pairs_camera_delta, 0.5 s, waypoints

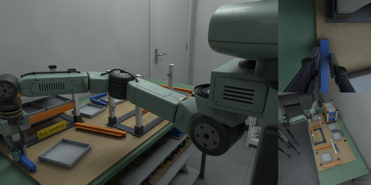R -419 211 702, -5 93 36, 62 -25 75, 15. Base. Camera 461, -1 -95 -31

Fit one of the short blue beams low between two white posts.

position x=+30 y=-94 z=-13 rotation rx=-4.9 ry=+2.5 rz=-5.8 grip=-7 | base forward=+0 left=+0 turn_left=+0.0
